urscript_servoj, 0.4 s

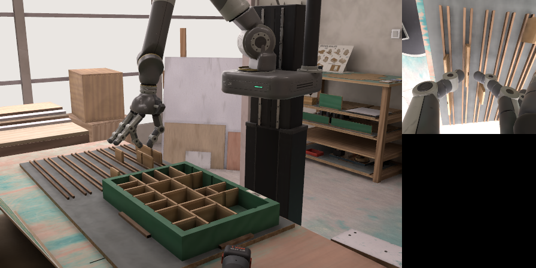R joints 40 34 7 131 -11 11 -17, 415 -218 106, 11 -2 -99, 97 -20 11, 17, tips 0 -21 176, 30 125 157, 0 19 178, -30 117 163. Torso joints 866. Base. Camera 1335 906 502, -71 -66 -25, -68 73 0
servoj([0.6948, 0.5962, 0.1226, 2.2891, -0.1974, 0.1843, -0.2932])
rq_move(226)
set_thumb([0.000, -0.021, 0.176])
set_index([0.030, 0.125, 0.157])
set_middle([0.000, 0.019, 0.178])
set_ring([-0.030, 0.117, 0.163])
set_torso([0.866])
set_base([0.000, 0.000, 0.0000])

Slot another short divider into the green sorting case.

servoj([0.6788, 0.6152, 0.1092, 2.2852, -0.1946, 0.1624, -0.2800])
rq_move(227)
set_thumb([0.000, -0.020, 0.175])
set_middle([0.000, 0.020, 0.178])
set_ring([-0.030, 0.121, 0.160])
set_base([0.000, 0.000, -0.0004])
